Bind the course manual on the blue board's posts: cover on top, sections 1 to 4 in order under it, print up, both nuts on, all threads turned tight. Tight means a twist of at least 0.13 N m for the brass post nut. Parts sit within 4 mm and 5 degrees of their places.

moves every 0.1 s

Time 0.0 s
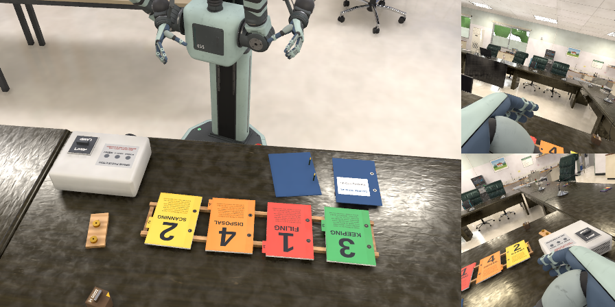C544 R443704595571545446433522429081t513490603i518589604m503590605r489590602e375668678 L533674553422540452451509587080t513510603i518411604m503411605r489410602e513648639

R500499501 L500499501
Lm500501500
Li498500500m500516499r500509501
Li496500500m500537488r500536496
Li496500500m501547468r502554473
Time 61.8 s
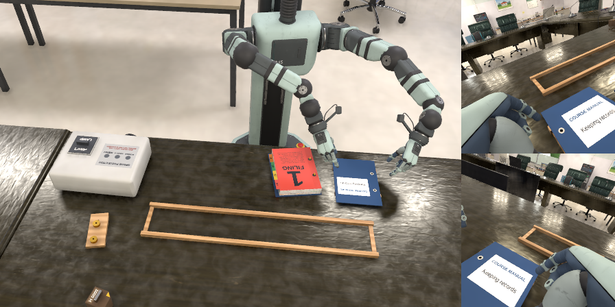C544 R587761514554584497493500400036t512506604i512573605m505537562r492534555e507693572 L635764507446584506511500599036t513494605i512427605m505463562r492466555e643708592

hold
hold
hold
hold
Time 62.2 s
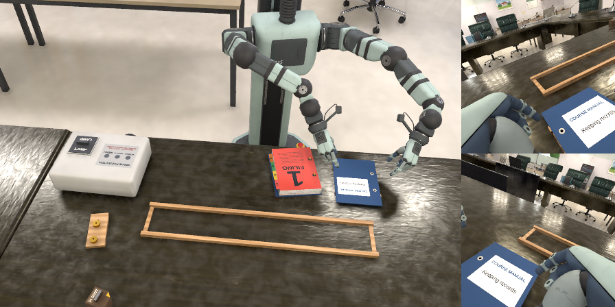C544 R587761514554584497493500400036t512506604i512573605m505537562r492534555e507693572 L634764507446584506511500599036t513494605i512427605m505463562r492466555e643708592

R498500500 L498499502
L497499502
hold
L497499502
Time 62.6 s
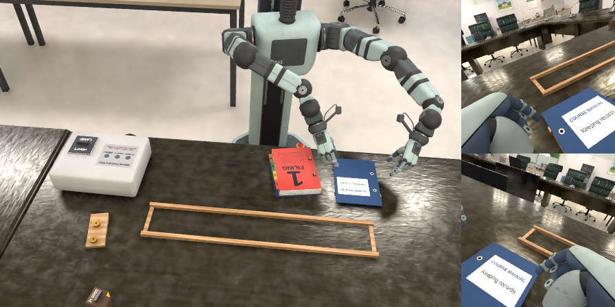C544 R587761513554584497493500400036t512506604i512573605m505537562r492534555e507694571 L634764507446584506511500599036t513494605i512427605m505463562r492466555e643708591

hold
hold
R498510500500501500500 L497508502
R497521498 L495518502
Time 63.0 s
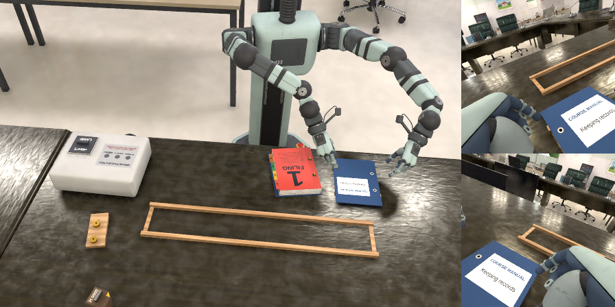C544 R587764513554584496493500400036t512506604i512573605m505537562r492534555e507694571 L634767507446584506511500599036t513494605i512427605m505463562r492466555e643709591

R497530496500501501500 L494526502500499499500
R496534495500501501500 L493529502499498499500
R497532496 L493528502
R499528497500501500500 L494525502500499499500
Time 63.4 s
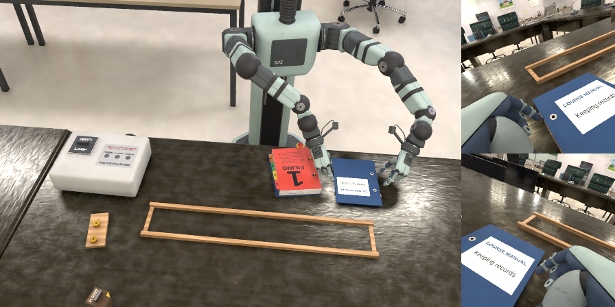C544 R586778511553585496491500400036t512506604i512573605m505537562r492534555e509703569 L631779507447584505509500600036t513494605i512427605m505463562r492466555e641713590

R501522499 L495520502
R501516500 L496515502
R499508501 L497507502
R499501501
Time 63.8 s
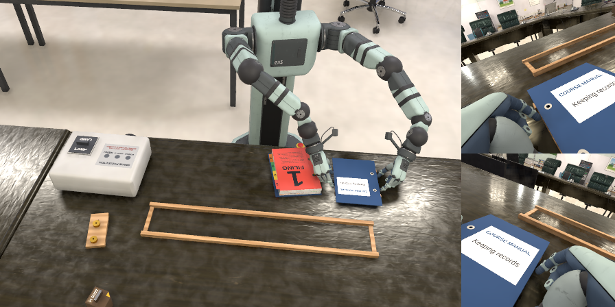C544 R586784510553585496491500400036t512506604i512573605m505537562r492534555e511708568 L631785507447585505509500600036t512494605i512427605m505463562r492466555e640717589

hold
hold
R504498500 L494499502
R508498500 L490498503
R509498501t501500500 L489498503500501500500
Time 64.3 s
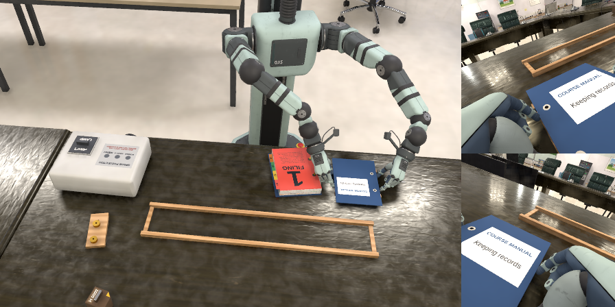C544 R587784510552585495491500400036t510506604i511573605m505537562r492534555e513708569 L630784507448585504508500600036t510494604i511427605m505463562r492466555e639715588

R510497501499500499500 L488498503
Rt503503500i502495500 Lt503498500i502504500
R507498503t504501501i502497501 Lt503500500i502502500
R506493503t504502501i502497501m500500499 L490493502t503500500m500500499
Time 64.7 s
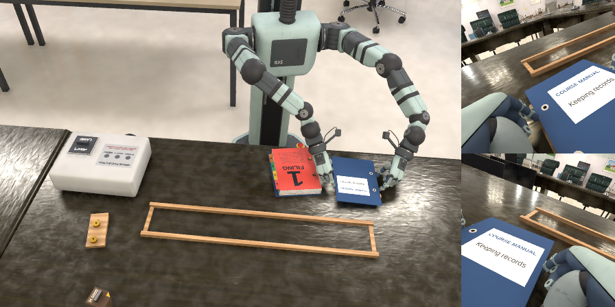C544 R589784509552585494490499401035t508506604i510572605m505537562r492534555e514708569 L629784507448585504508500600035t509493604i510427605m505463562r492466555e639714588

R506483503i502497501r500500499e501496501 L490482502t503499501i502503501r500500499
R505470503e498488502 L489469503
R502459504 L487459504
R493456506500498499500 L478456506499501501500
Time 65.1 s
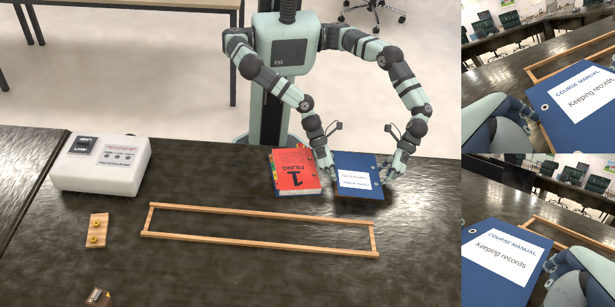C544 R588773509552585494489499401036t508506604i510572605m505537561r492534554e511702570 L628774507448585504508500600035t509492605i510426605m505463562r492466554e638704589

R481462508500496499500 L466462510500500501500
R469474509501495500500 L454473514500499501500
R461486510501495500500 L446485515500498501500e464465502
R459495512501494499500 L444494517500498501500
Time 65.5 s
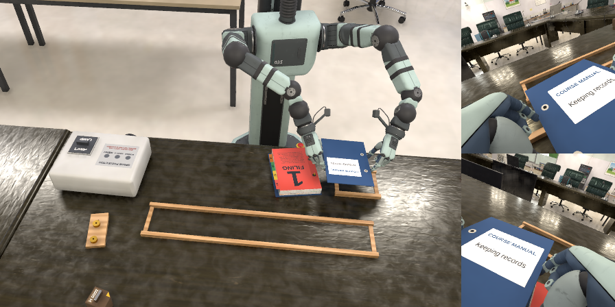C544 R574762512552585496493499400036t508506604i510572605m505537561r492534554e496692571 L614762511447585501503500600035t508493605i510427605m505463562r492466554e627686592

R458498512501494499500 L443498517500498501500
R458499512500494499500 L443499517500498501500
R458499512500494500500e456504511 L443499517499498501500
R459499512501494500500 L443499517499498501500
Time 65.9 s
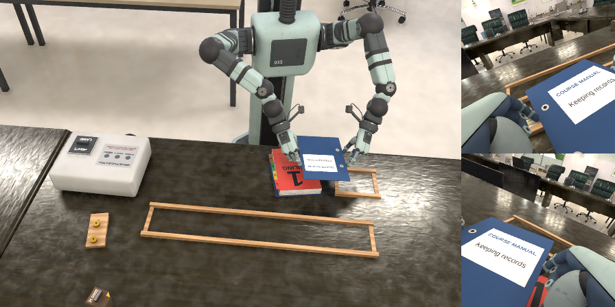C544 R554762515552585499499499400036t508506604i510572605m505537561r492534554e475691575 L594762517448585498497500600035t508493605i510427605m505463562r492466554e612676594

R460499511501494499500 L445499517500498501500
R466499510500494499500 L450498515500499501500
R476498509500495500500 L460499512500500501500
R488498507501496500500 L473499508500500502500
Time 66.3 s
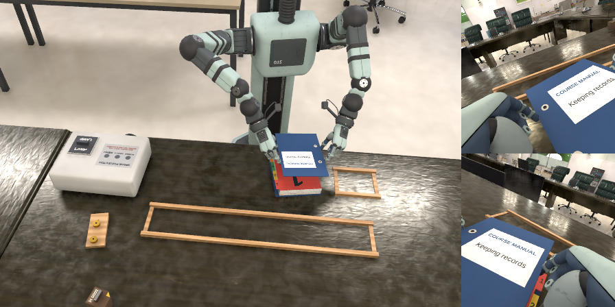C544 R536762518553585502505499400036t508506604i510572605m505537561r492534554e460693582 L576762522449586496492500600035t508493605i510427605m505463562r492466554e600672597

L484499504
hold
L492499502
R507499504
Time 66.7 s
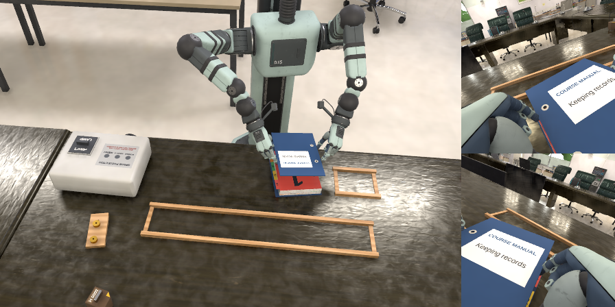C544 R534762518553585503505500400036t508506604i510572605m505537561r492534554e458693583 L574762522448585495491500600035t508493605i510427605m505463562r492466554e598672597

R507504504 L491504502
R508514504 L492514502
R509522503 L493522501500503502500
R510525503500499500500 L493525501
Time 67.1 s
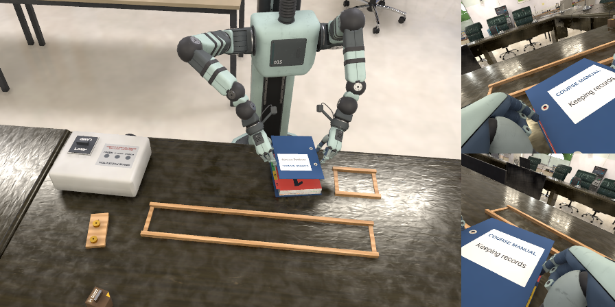C544 R534767518553585503505500400036t508506604i510572605m505537561r492534554e458695582 L574768522448585496491499600035t508493605i510427605m505463562r492466554e599675594

R509523504 L493522501
R509518504 L493517502
R509511504 L492511502
hold
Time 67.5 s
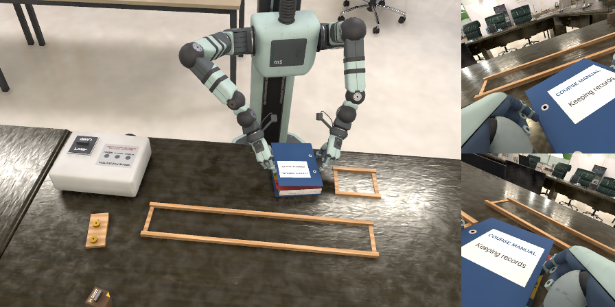C544 R535775518552585502504500400035t508506604i510572605m505537561r492534554e460699580 L575776522448585496492499600035t508493605i510427605m505463562r492466554e600680590

hold
hold
R508500504 L492499502
R509501503 L492500502
R509502503 L492501501
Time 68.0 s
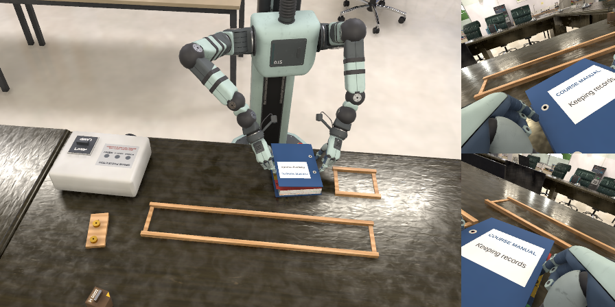C544 R535776518552585502504500400035t508506604i510572605m505537561r492534554e460700579 L575777522448585496492499600035t508493605i510427605m505463562r492466554e600681590

L492501501
R508500503
R509500503 L492499502
L492499502
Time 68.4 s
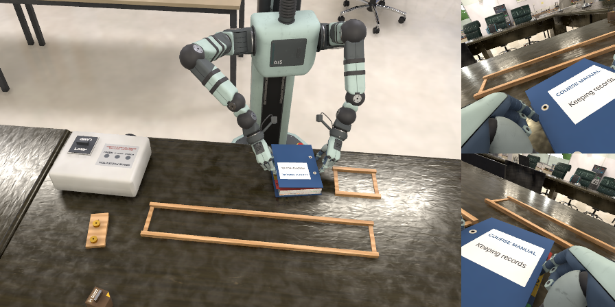C544 R535777518552585502504500400035t508506604i510572605m505537561r492534554e460700579 L575778522448585496492499600035t508493605i510427605m505463562r492466554e600681590

R508499504 L492500503
hold
R507499504 L490499502
R507500503 L490499501
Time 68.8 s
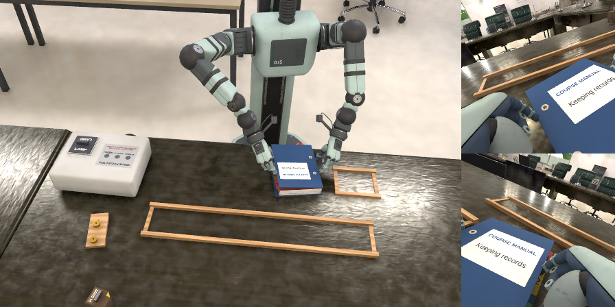C544 R535777518552585502504500400035t508506604i510572605m505537561r492534554e460700579 L575778522448585496491499600035t508493605i510427605m505463562r492466554e600681590

R508501503 L491500501
R508501502 L492501501
R508502502501498500500 L492501500
hold
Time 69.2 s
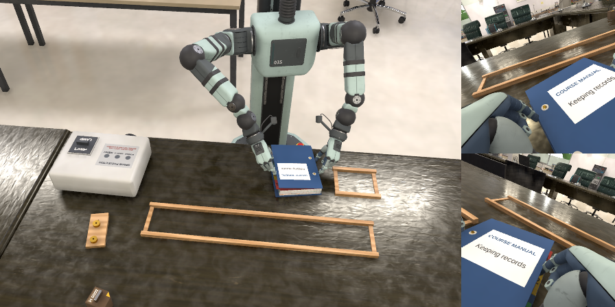C544 R535778518552585502504500400036t508506604i510572605m505537561r492534554e460700579 L575779522448585496492499600035t508493605i510427605m505463562r492466554e600682589

R509502503 L492500501
R509502504 L492500502
R500499501500500500500 L501500501500500500500
hold
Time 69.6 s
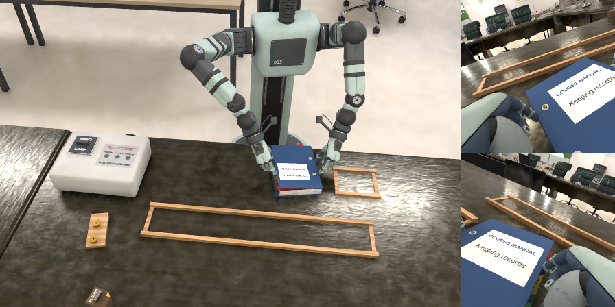C544 R535778518552585503504501400035t509506605i511572605m505537561r492534554e460700579 L575779522448585496491499600035t509493605i510427605m505463562r492466554e600683589

L499499500
Lt503499500m500500499
hold
hold
R502500502 L499500502
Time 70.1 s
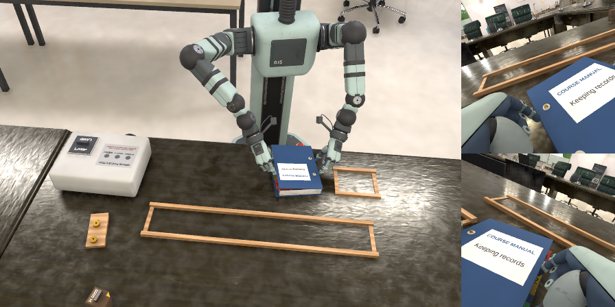C544 R534778518552585503504500400034t510507605i512570606m505537561r492534554e460700579 L576779522449586496491499600034t510493605i511428605m505463561r492466554e600682589

R501501502
R500501503 L500500502
R498501502 L501500502
R497500502 L502500502
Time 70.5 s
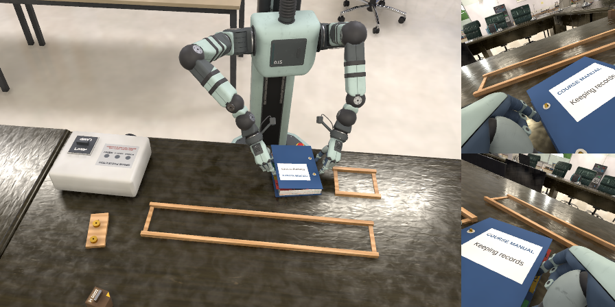C544 R534778518552585503505501400033t512507605i512569606m505537561r492534554e460701579 L576780522448586496492499600034t511493605i512429606m505463561r492466554e600683589

R496500501 L503499501
R496499501t501500500i500501500 L504498501t501500500i501500500
R495498500t501498500i500503500m500500501r500500501 L505498501t500502500i500498500m500500501r500500501
R495498500t501497500i500505500 L506498501t500503500i500496500m500500502
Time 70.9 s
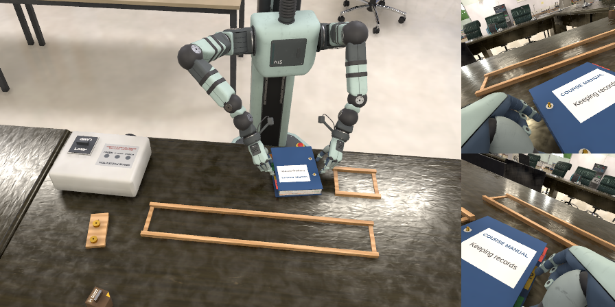C544 R532778518552585503505501400034t512507605i512571606m505537562r492534555e458701580 L578779522448585496492499600034t512493605i512428606m505463561r492466555e601682589

R494498500t500497500 L506498500t500503500
hold
R499499501 L502499501
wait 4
R501499501 L501499501
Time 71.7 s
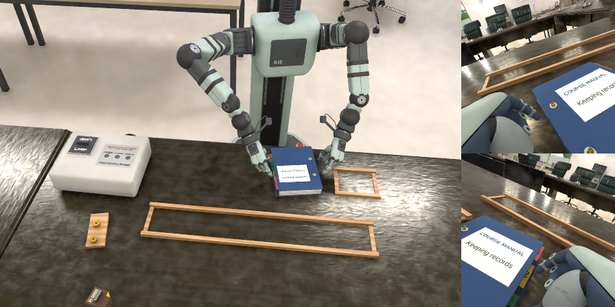C544 R530778518552585503504500400038t512505605i512574606m505537562r492534555e457701581 L579779522448585496492499600038t512495605i512426606m505463563r492466555e602682589

R502499501 L502499500
hold
L502500501
hold
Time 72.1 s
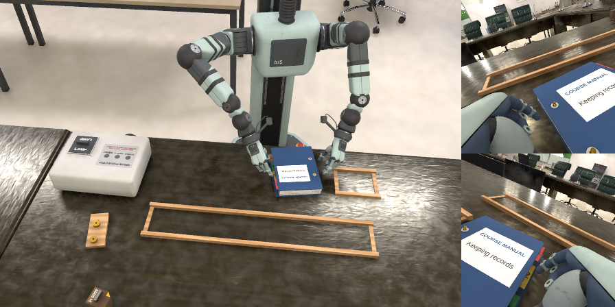C544 R531778518552585503504501400038t512505605i512574606m505537562r492534555e457701581 L579779522448585496492499600038t512495605i512426606m505463563r492466555e603682589

hold
R500491501 L501491501
R499481501 L501481501
R499472502 L502471501
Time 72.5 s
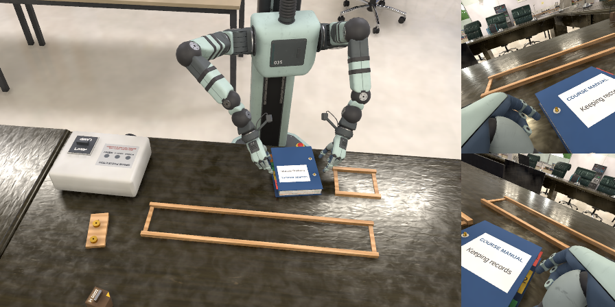C544 R530773518552585503505500400038t512505605i512574606m505537562r492534555e457699582 L580774522448585496492499600038t512495605i512426606m505463563r492466555e603680590

R498469502 L502467502
R499473501 L503471502
R499480500 L502479501
R500489500 L501489500
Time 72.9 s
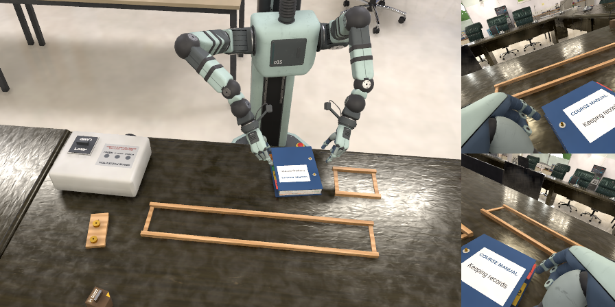C544 R530763518552585503505500400038t512505605i512574606m505537562r492534555e456693585 L580763522448585496492499600038t512495605i512426606m505463563r492466555e603673596

L500496500
R500499501
hold
hold
Lt500502500i501497500m500500503
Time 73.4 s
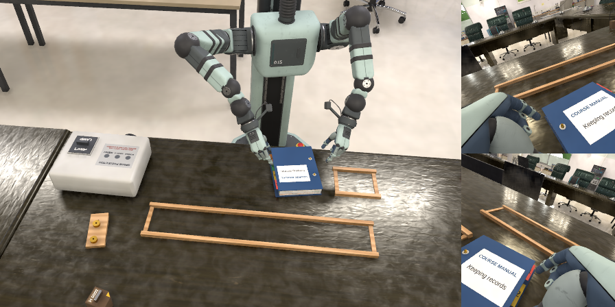C544 R529763518552585503505500400038t512505605i512574606m505537562r492534555e456693585 L580763522448585496492499600038t512495605i512426606m505463563r492466555e603672596

L501499501t500507500i503493500m499497518
Lt500511499i505490500m499478536
Lt501512498i505491499m500456537
Lt501509499i505492499m501453523
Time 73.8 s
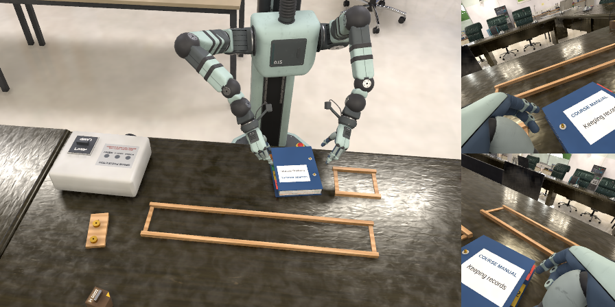C544 R529763518552585503505500400038t512505605i512574606m505537562r492534555e456693585 L580763522448585496492499600070t513507604i518415606m504434603r492466555e603672596

Lt500505499m501470506
Lm501485500
hold
hold
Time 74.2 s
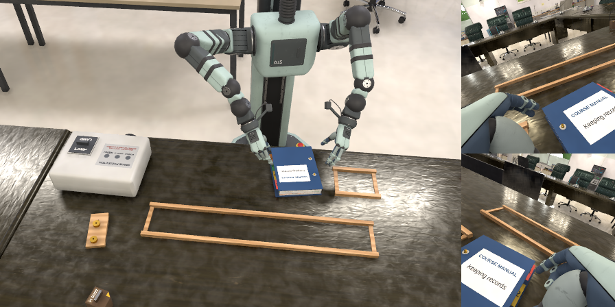C544 R529763518552585503505501400038t512505605i512574606m505537562r492534555e456693585 L580763522448585496492499600080t512510603i520411604m505411605r492466555e603672596

hold
R492495502496500503500 L507499497499502497500t500495501i500504501m500501500
R482490504491500505500 L516499491499505493500t500491501i500508501m500504500
R471485505485499508500 L524499486498509490500t500489501i500511501m500508500
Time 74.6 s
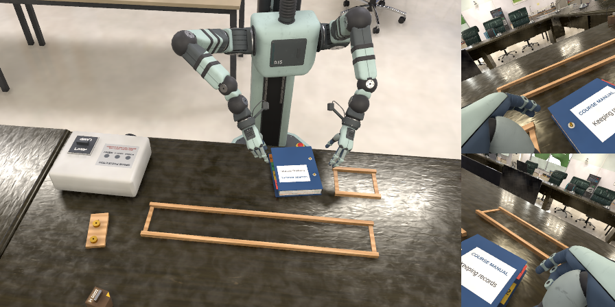C544 R524760518548588495505492400038t512505605i512574606m505537562r492534555e453692588 L585763519454589498497501600076t512504604i520417605m505413605r492466555e603673596

R463482506481498510500e470505528 L530499481497511487500t500489501i500511501m500510500
R458480507480498511500e466512533 L534499478497512485500t500489500i500511500m500511500
R457479508479499512500e466518536 L535499478497512485500t500489500i500511500m500511500
R457479508478499512500 L536500478497512485500t500496500i500503500m500511500
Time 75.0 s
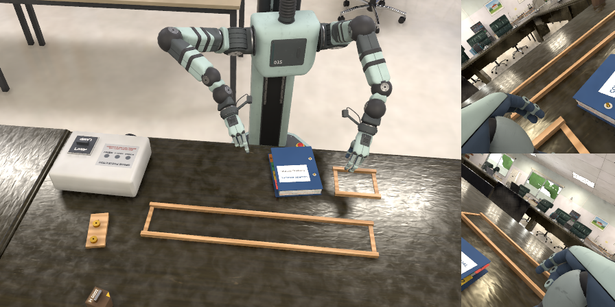C544 R505752519534589468510463408038t512505605i512574606m505537562r492534555e438696602 L600763510474596501515503599049t512491605i520431605m505427605r492466555e607679591

R457480507479498512500 L535500478497512485500t500496500i500503500m500505500
R458481506480498512500 L534499479497512485500i500503500m500505500
R462482506481499511500 L531499481497511486500t501492499i500505499m500503499
R470486505485499509500 L525500485498508489500t500501500i500501500m500501500
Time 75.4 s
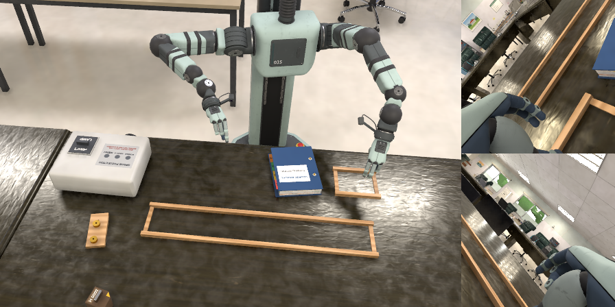C544 R487744521521580444519440422038t512505605i512574606m505537562r492534555e426713620 L615763501495600501532501595039t513486604i520434605m505433605r492466555e613688587

R479490504489499506500 L518500490498506493500t500497500i500502500m500503500
R490494502494500503500 L510500496499503496500t500502500i500499500m500501500
hold
L500499501m500499500
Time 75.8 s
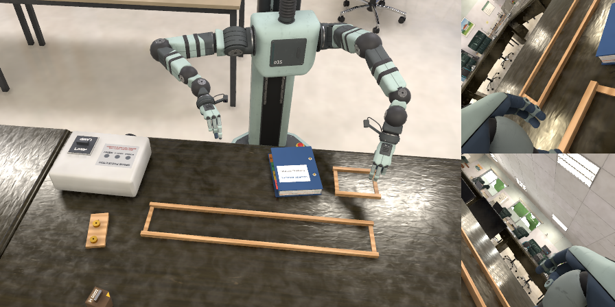C544 R483742521518576438522435427038t512505605i512574606m505537562r492534555e425722625 L618764499500600500536500593041t513488604i520434605m505434605r492466555e615692585

hold
hold
B502496496
B506489490
R499500501 B511481482
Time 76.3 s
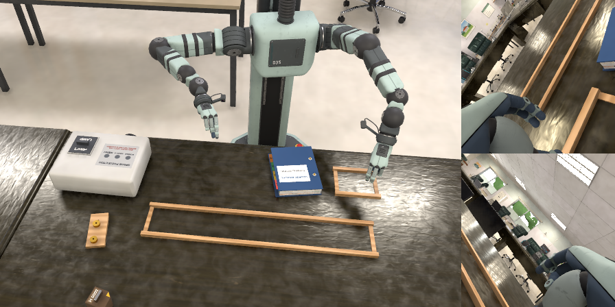C544 R478742521517576438521435426038t512505605i512574606m505537562r492534555e422722625 L613763496500600500537500593041t513488604i520434605m505434605r492466555e612692583

B515474475
B519467468
R498500501 B522460462
B524454456
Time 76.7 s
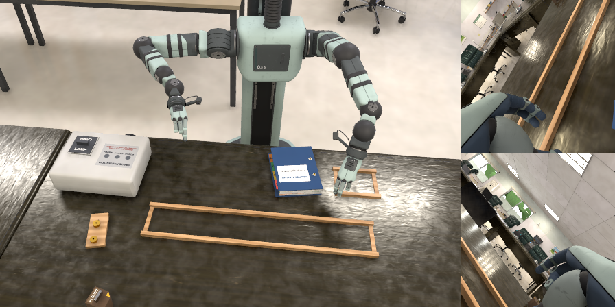C544 R450742518511577437513436425038t512505605i512574606m505537562r492534555e407722628 L582764480500600500547500588041t513488604i520434605m505434605r492466555e592692569

B527449451
B529444446
B531441444
B532438441
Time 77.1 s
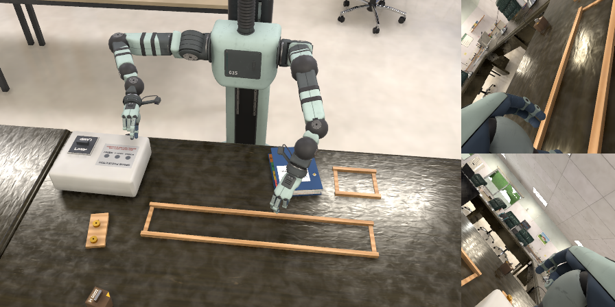C544 R405742521501577436501436423038t512505605i512574606m505537562r492534555e381722636 L529764463500600500560500580041t513488604i520434605m505434605r492466555e554692549

B532437440
B532437440
B532437441
B532439442
